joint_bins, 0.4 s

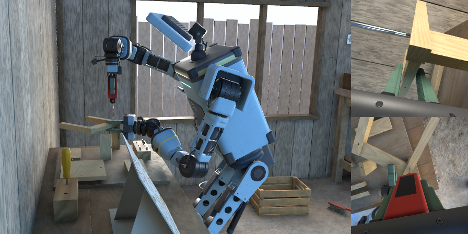R joints 136 34 -90 99 -72 99 -109, 481 -152 1100, 0 -1 -100, -8 -100 1, 42. L joints 43 1 -59 108 -52 -52 -33, 500 -97 941, 95 -32 0, 0 0 -100, 26. Torso joints 417. Base. Camera 625 1868 1405, -21 -95 -21, -98 21 2

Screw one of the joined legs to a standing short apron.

128 128 128 128 128 128 128 70 132 168 145 152 161 140 126 61 128 128 128 128
